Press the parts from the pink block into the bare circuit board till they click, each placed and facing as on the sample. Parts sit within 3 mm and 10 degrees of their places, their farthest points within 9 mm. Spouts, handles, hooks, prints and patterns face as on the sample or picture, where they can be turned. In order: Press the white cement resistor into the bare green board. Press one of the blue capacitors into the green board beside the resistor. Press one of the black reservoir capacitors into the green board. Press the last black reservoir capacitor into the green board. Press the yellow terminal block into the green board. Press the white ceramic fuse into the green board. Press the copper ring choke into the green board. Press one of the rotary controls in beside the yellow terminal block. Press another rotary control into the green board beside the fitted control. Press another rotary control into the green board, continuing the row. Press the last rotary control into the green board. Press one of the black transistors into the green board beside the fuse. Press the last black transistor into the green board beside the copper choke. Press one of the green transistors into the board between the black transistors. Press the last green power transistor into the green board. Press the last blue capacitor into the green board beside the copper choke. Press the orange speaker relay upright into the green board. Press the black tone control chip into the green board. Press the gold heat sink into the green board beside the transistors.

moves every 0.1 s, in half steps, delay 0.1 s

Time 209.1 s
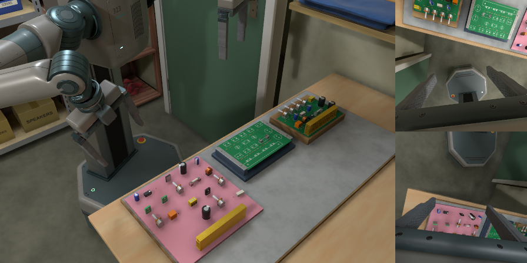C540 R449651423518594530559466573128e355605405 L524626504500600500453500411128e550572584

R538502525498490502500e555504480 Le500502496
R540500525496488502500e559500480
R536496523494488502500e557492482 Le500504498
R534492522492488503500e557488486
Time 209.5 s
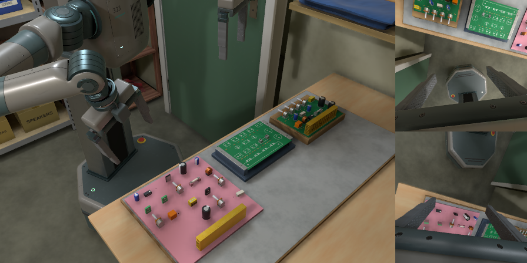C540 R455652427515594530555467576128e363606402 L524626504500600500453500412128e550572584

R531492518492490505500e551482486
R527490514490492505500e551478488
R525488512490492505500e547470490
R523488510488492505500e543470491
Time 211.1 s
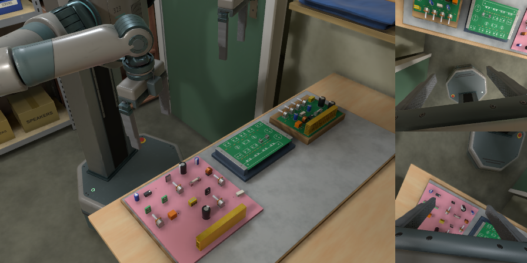C540 R467644428503600508546492588128e384586400 L524626504500600500453500411128e550572584

R500484496492500503500e512472505
R500486496492500503500
R500488496494500502500
R500490496494500502500
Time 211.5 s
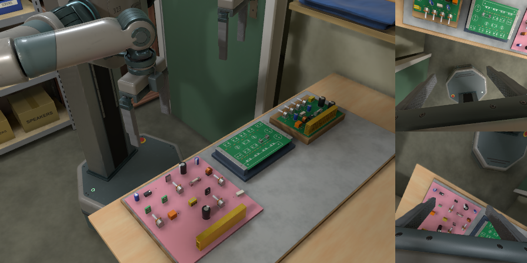C540 R467642427501600503547497588128e385582400 L524626504500600500453500411128e550572584

R498492498e508486503
R498494500
R498494502498500500500
hold
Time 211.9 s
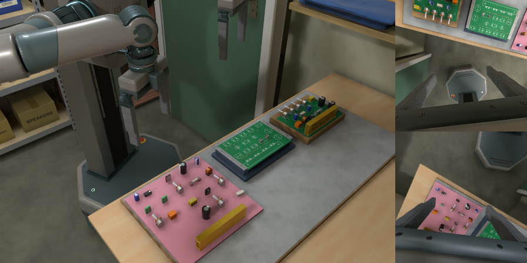C540 R467641426500600501547499588128e386580401 L524626504500600500453500411128e550572584

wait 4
R498496504
hold
hold
hold
R512498499498514500460 L489498509
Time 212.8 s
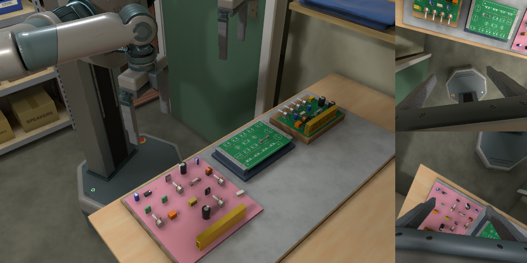C540 R467640426500600500547500588128e386580401 L524626504500600500453500411128e550572584

R528502494498532500460 L477498516
R553512486498558500460 L460498523
R576528476500580500460e570482503 L448500530
R602550466500606500460e593480505 L448500530
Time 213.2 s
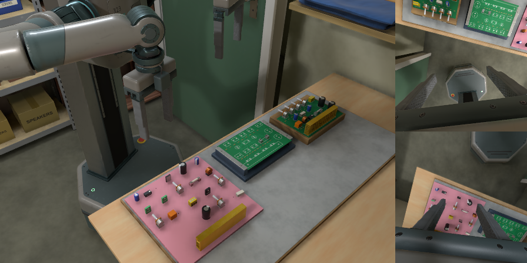C540 R474642424499600500568500573050e393578401 L518626507500600500453500411128e550572584

R619568459500628498472 L456498525
R633586456498642498500 L471498518
R641596453498650498500e640510516
R643602453498652498500e644520521
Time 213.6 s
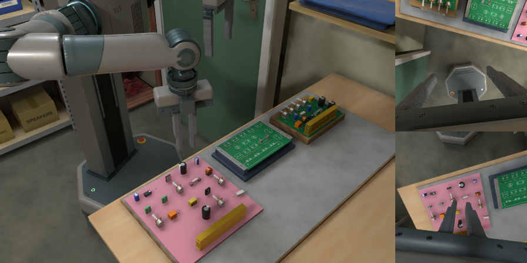C540 R495655417499600501600501506022e412577402 L513626510500600500454500411128e550571585

R639604454496650498500e644530527
R625598459496636496500e635538530
R610588464496618496500e619542531
R584570472498592496500e592540527
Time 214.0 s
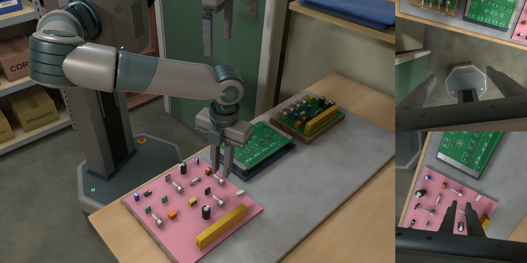C540 R516672410499600500575501434022e434581407 L513627510500600500453500411128e550570585

R561552479498566496500e570532523
R537530489498540496500
hold
hold
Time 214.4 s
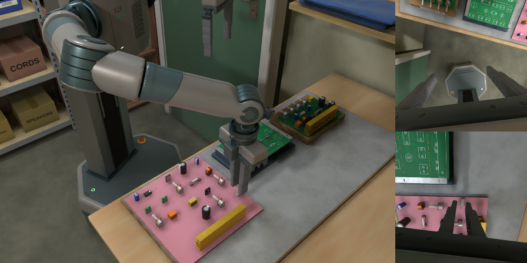C540 R524679407500600500552500415022e442585410 L513626510500600500453500412128e550571585

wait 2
R498498502500500500500
hold
R498496502 L498498504
L498496506
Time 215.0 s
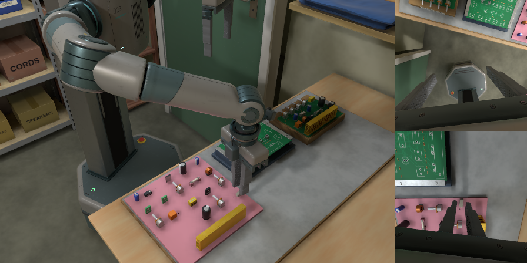C540 R524679407500600500552500414022e442585410 L513626510500600500453500411128e550571585

hold
hold
hold
R500506502
R500514502
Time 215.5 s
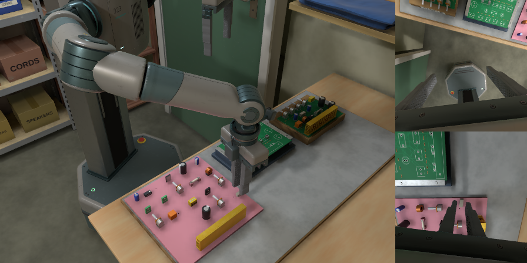C540 R524679407500600500552500414022e442585410 L513626510500600500453500412128e550570585

R500522502
R498522502
R498518502
R498512502
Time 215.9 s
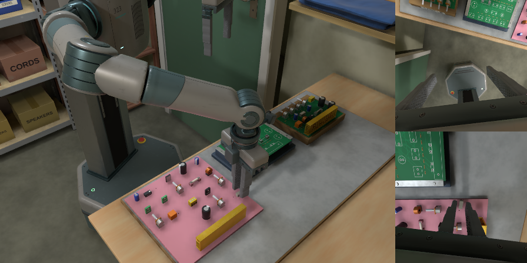C540 R524682407500600500552500414022e443587410 L513626510500600500453500411128e550570585

hold
hold
hold
R500498502500500500478
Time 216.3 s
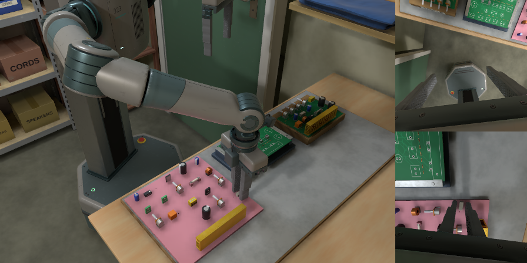C540 R524684407500600500552500414022e443588410 L513626510500600500453500411128e550570585

hold
hold
L498500502
hold
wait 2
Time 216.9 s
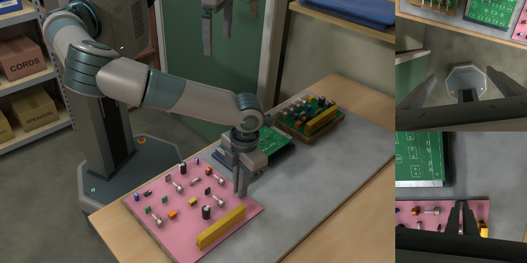C540 R524684407500600500552500414008e443588410 L513626510500600500453500411128e550570585

hold
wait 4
R498488502
R498480502
R498476502
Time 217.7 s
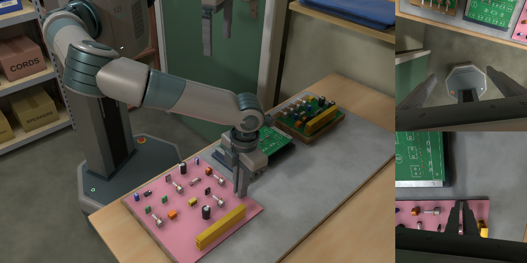C540 R524684407500600500552500414008e443588410 L513626510500600500453500411128e550571585

hold
hold
hold
hold
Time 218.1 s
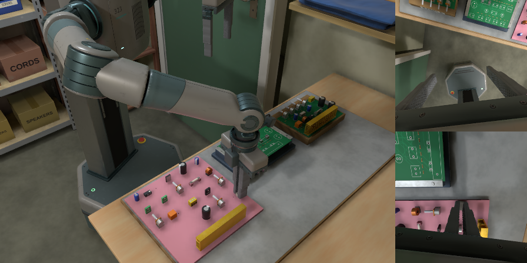C540 R524684407500600500552500414008e443587409 L513626510500600500453500411128e550570585

hold
R500476502
hold
hold
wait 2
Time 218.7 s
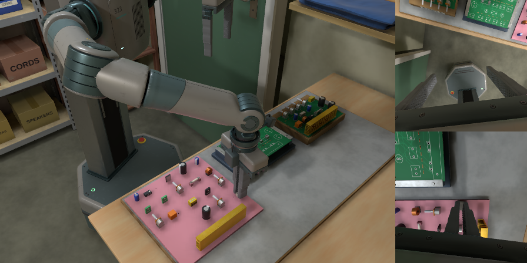C540 R524683407500600500552500414008e443587410 L513626510500600500453500412128e550570585

R500474502
R500472502
hold
R500470502
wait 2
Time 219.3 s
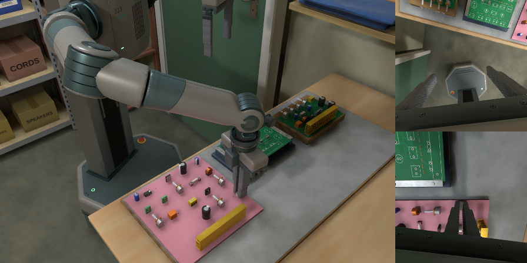C540 R524683407500600500552501414008e443587410 L513627510500600500453500412128e550570585

hold
hold
hold
hold
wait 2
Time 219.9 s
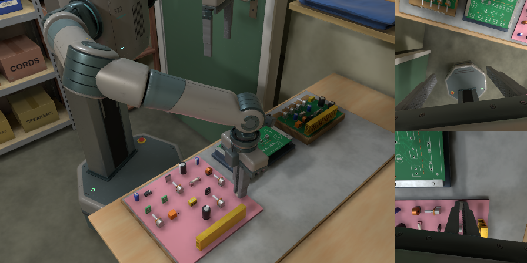C540 R524683407500600500552500414008e443587409 L513626510500600500453500412128e550570585

R500470502
hold
hold
hold
hold
R500470502
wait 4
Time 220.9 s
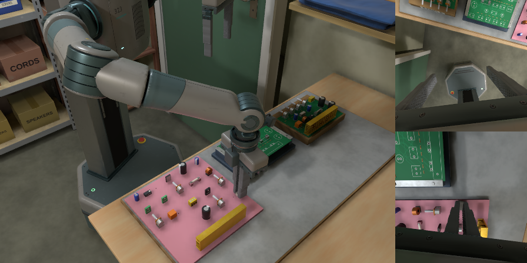C540 R524683407500600500552501414008e443587409 L513627510500600500453500411128e550570585

hold
R500470502
hold
hold
R500468502
